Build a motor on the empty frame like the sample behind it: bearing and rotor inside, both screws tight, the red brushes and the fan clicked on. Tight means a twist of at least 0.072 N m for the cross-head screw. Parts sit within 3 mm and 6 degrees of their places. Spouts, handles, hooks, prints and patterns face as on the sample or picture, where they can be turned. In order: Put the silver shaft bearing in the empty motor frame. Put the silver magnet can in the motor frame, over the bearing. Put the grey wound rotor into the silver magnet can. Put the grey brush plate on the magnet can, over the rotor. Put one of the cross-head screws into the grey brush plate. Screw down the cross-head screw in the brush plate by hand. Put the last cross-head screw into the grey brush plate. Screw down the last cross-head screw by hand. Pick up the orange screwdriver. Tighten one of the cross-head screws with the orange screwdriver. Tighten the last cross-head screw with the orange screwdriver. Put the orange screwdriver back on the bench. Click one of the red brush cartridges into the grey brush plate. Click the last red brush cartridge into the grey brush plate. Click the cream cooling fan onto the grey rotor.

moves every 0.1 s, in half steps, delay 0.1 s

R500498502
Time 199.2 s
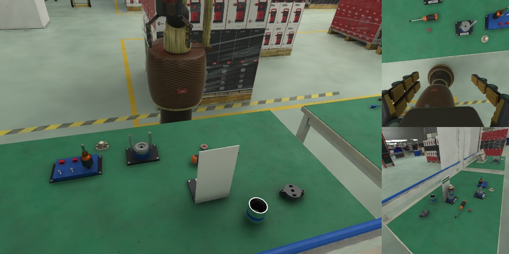C536 R485581489500600501402500480132e488469585

B502500500
B507501500
B515502500
B523502500
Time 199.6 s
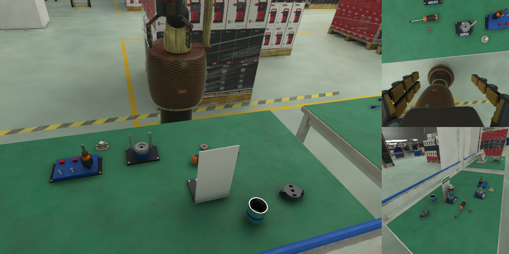C536 R486581487500600500402500480132e489469582

R500498498 B530503500
B536504500
B540504501
B543504501
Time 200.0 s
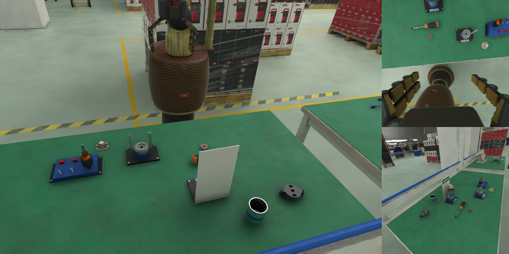C536 R489581475500600501402500480132e492469573

B544504500
B545505500
B543505500
B540504501
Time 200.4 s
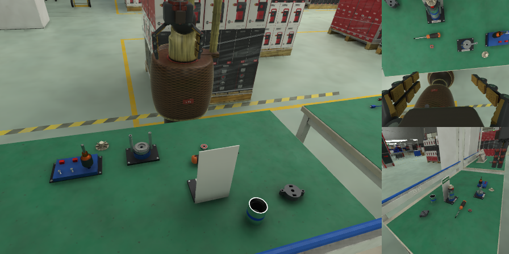C536 R495581457500600501402500480132e499469553

B534503500
B529503500
B522502500
B514501500
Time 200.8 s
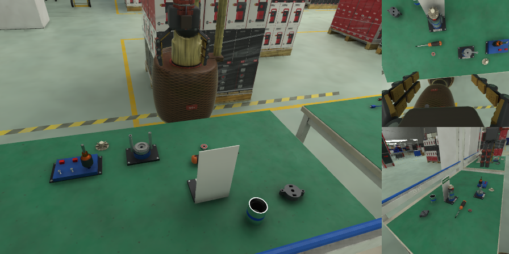C536 R499581445500600501402500480132e502469542

hold
hold
hold
R512512499500506500460 B500500500
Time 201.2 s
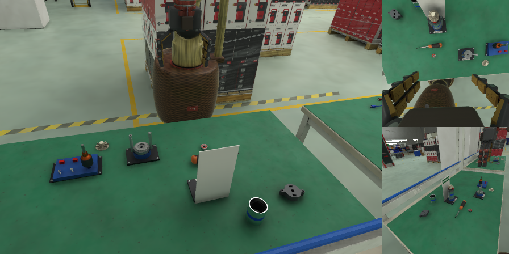C536 R499581444500600500402500480132e502469541

R529532494500516500460
R547556492500526500460
R555568494500532500500
R558578496498532500500
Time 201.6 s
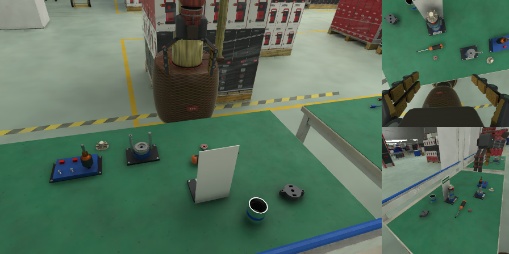C536 R506589443499600501400500492132e503470537

R556584498496532498460
R550590498496528498460
R542594497498526498460
R534600499498520498460
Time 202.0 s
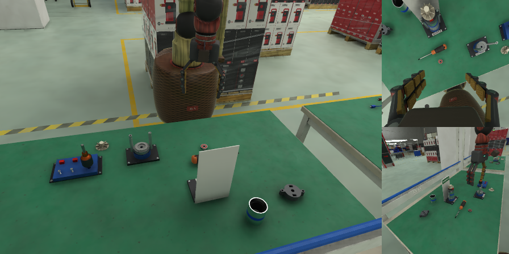C536 R517607442499600500401499514104e507474528

R528602498498516498460
R520602500498512498460
R514602501498510498465
R506604502
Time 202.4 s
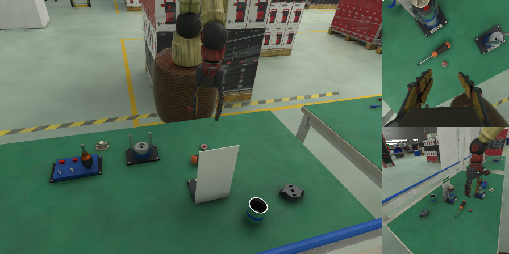C536 R523630441500600501403500526062e511483511

R500604500
R498602500
R498596502
R498574502
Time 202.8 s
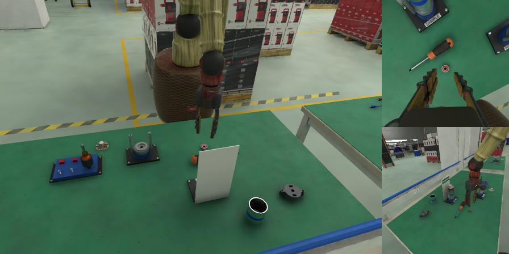C536 R523651441500600501404500526046e513494498

R498552502
R498524502
R498508502
hold
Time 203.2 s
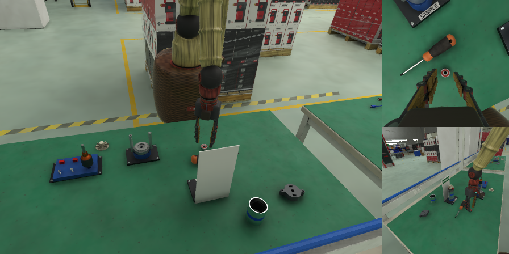C536 R523659441500600500403500526046e514498494

hold
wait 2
R498494502
R496494502
hold
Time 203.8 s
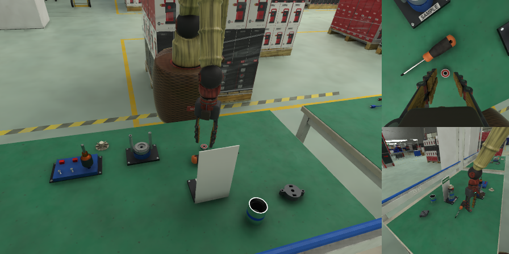C536 R523658441500600500403500526046e514498494

R498496502
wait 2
R500510502
R500522504500500500479
R500528504
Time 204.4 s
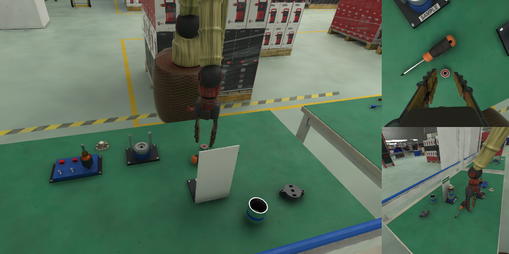C536 R523660441500600500403500526046e514499493

R500522502
hold
R498502504
hold
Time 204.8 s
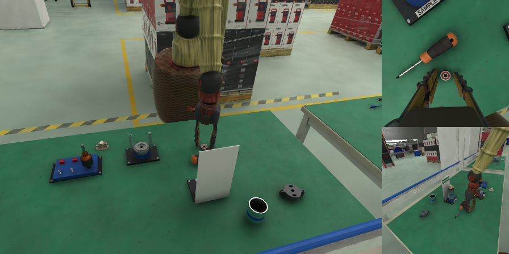C536 R523664441500600500403500526040e514501491

R498498502500500500482
hold
hold
hold
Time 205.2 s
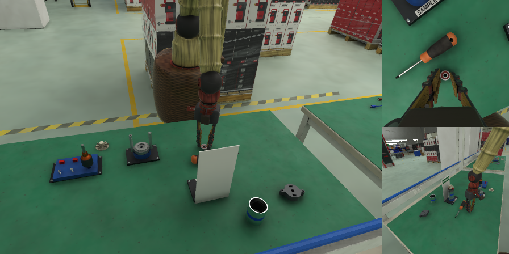C536 R523664441500600500403500526028e514501491

hold
hold
R498476502
R498452502
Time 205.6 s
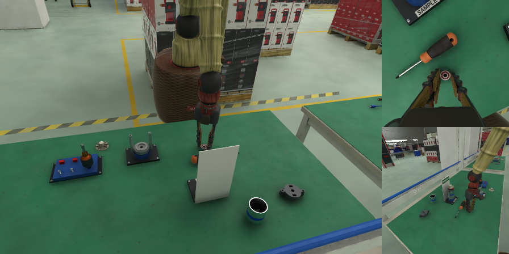C536 R523664442500600500403500526028e514501491

R498418502
R496400502500502500500
R488386499500506500500
R476388496502512500500
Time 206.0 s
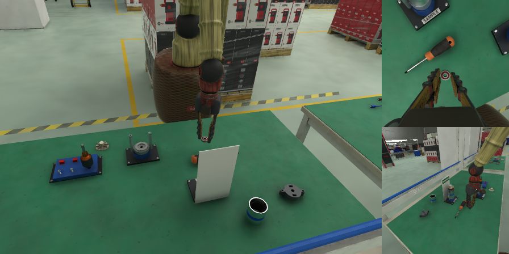C536 R523648442500600499404500527028e512490503

R456394493502520500500
R439406489502528500500
R417426484500538500500
R401444480500546500500
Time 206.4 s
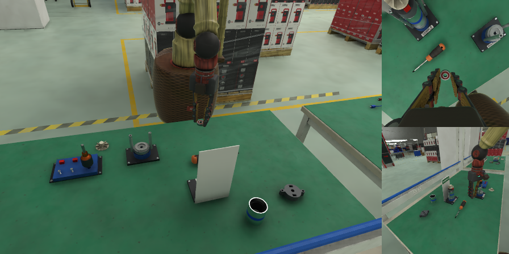C536 R514628440500600500409501541028e506482513

R389468479502552500500
R385482477500554502500
R385496479500554502500
R385502479500554502500
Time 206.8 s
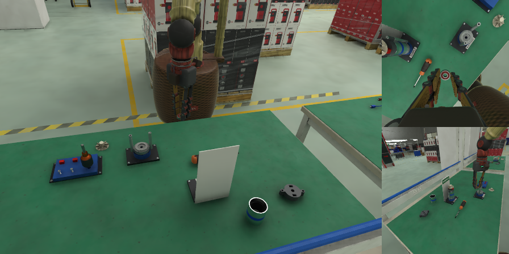C536 R493622435501600500429501570028e498482512

R385510479500554502500
R389518479500552502500
R399542480500548502500
R417566484500540502500
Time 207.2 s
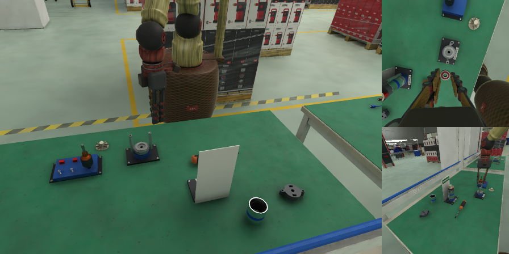C536 R471625431501600500458500591028e488486506

R445588490500528502500
R468592496498516502500
R488580501
R498558502
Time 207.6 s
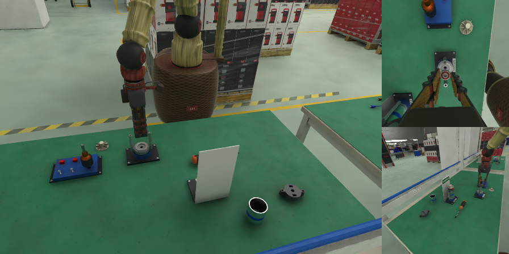C536 R460643428501600500475500597027e481496496

R502532502
R502510502500500502500
R500498502
hold
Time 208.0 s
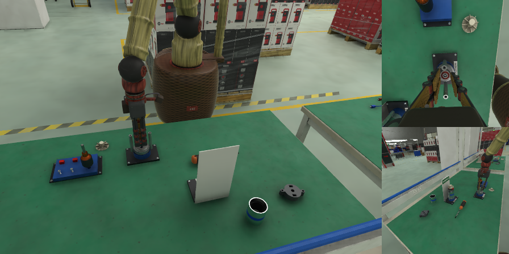C536 R460649428500600500475500597027e481498493

hold
hold
R502496502
R504496502
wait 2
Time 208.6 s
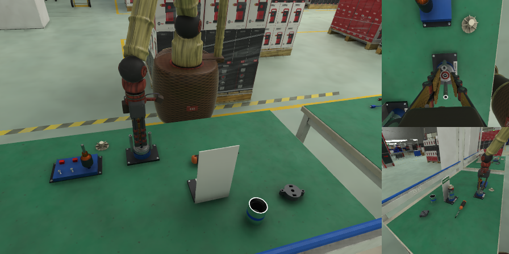C536 R460649428500600500475500597027e481498493

hold
R504504502
R506510502
R506512502
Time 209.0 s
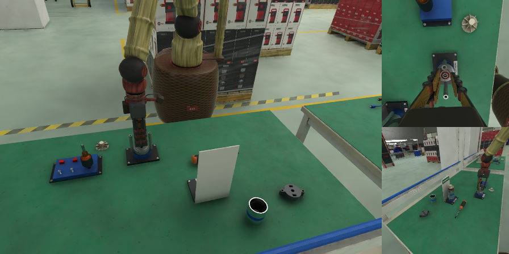C536 R461650428500600500475500597027e481499493

R504510502
R502510502
R502510504
R502514504
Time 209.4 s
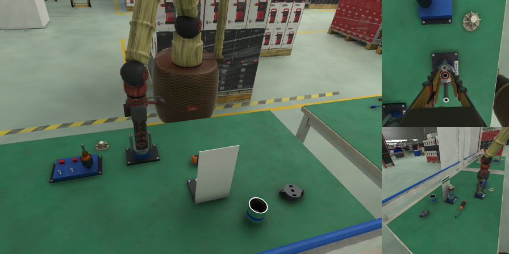C536 R461652428500600500475500597027e481500492

R502522504
R502528504
R502528504
hold
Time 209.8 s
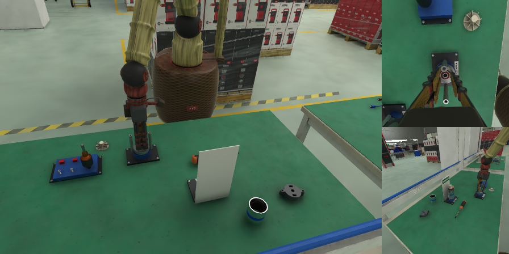C536 R461653428500600499475501597027e480501491

hold
R502512504
R502498504
R502494504
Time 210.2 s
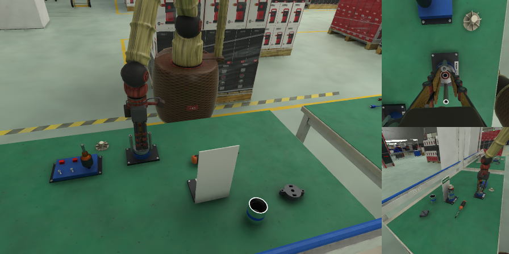C536 R461653428500600500475500597027e481501491

hold
hold
R502496504498500500512
hold
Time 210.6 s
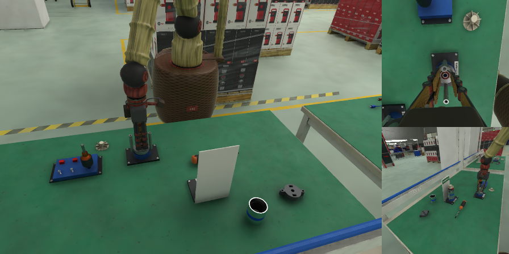C536 R461653428500600500475500597027e481501491

hold
hold
hold
hold
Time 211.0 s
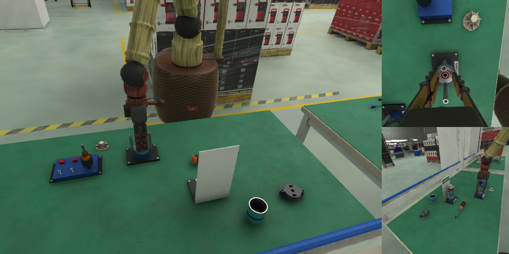C536 R461653428500600500475500597040e480501491

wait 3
R502474502
R502448502
R502414500
R504396502
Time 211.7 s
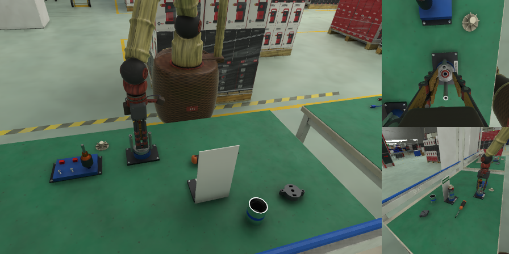C536 R461647428500600500475500597040e482496496

R512382495
R523382488
R538388473
R553400464502500500538
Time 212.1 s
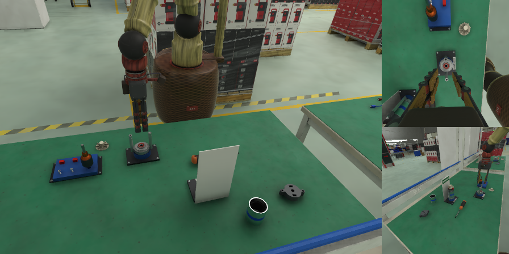C536 R464624427500600499475501597040e487486506

R570418453
R583434444
R591452437
R595464435
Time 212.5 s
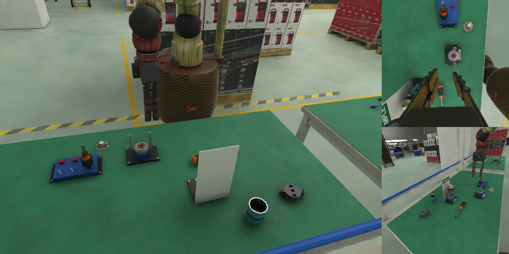C536 R478609416499600500475500597040e494484505

R597474435
R597478433
R595480433
R595480433
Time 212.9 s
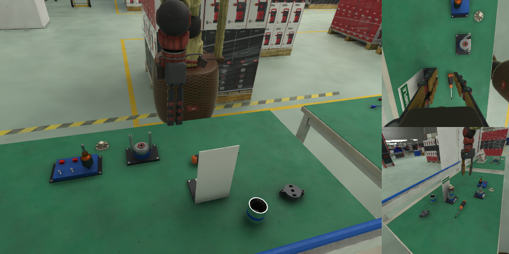C536 R495605405499600501475499597047e500487499

R595480435
R595480435
R595478433
R595480433
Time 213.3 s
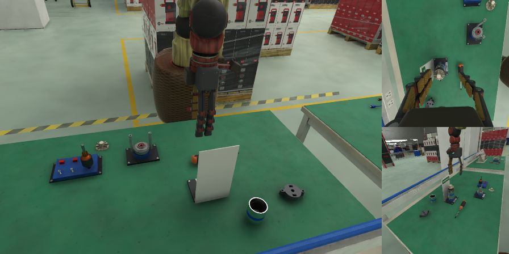C536 R517601389499600501475499597078e510495487

R595480433
R595482433
R595488433498498498500
R593502435
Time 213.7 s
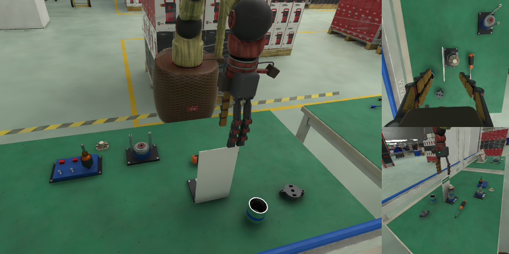C536 R537598376499600501475499597078e519506476

R587528436
R579552444
R560580456
R540598471
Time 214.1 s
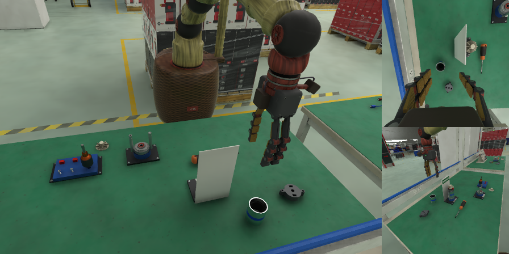C536 R554605363499600501474499597078e528525464

R519612485
R506614494
R498614500
R496610504
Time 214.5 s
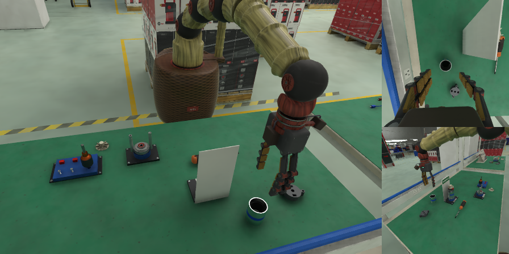C536 R559627360499600501474499597078e531537460

R496590504
R498562504
R498528502
hold
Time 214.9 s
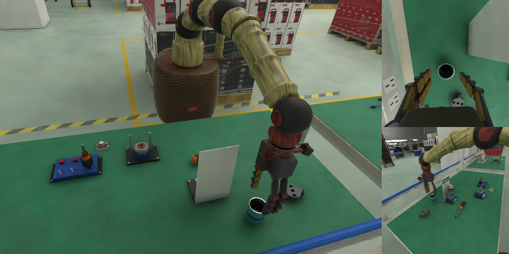C536 R559644360500600500474500597078e531543458

hold
hold
hold
hold
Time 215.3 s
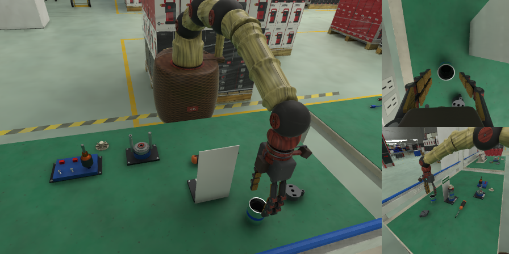C536 R559645360500600500474500597078e531543458

hold
R494496504
hold
hold
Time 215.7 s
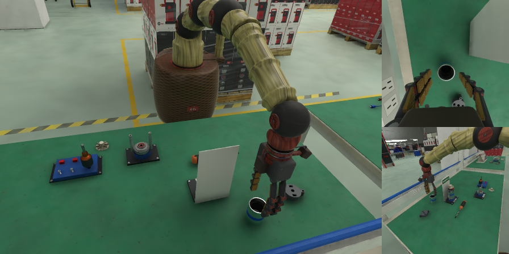C536 R558645360500600500474500597078e531543458

hold
R498512506
R498526506
R497538508
R498534506500500500474
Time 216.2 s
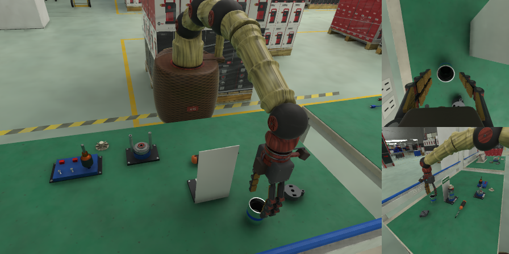C536 R558648360500600500474500597078e531544458

R498528506
R498520504
R498510504
hold
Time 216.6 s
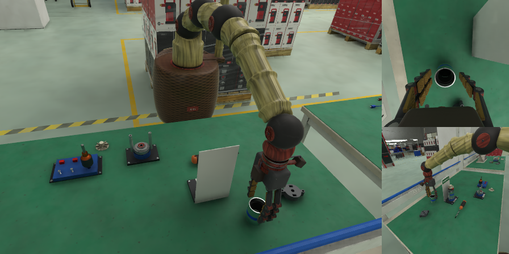C536 R558655361499600500474500597071e531548457

hold
R498494502500500498486
hold
hold
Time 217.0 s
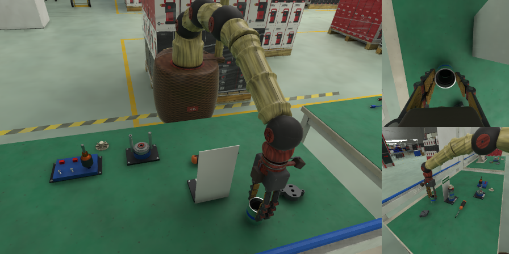C536 R558655361500600501474499597054e531548457

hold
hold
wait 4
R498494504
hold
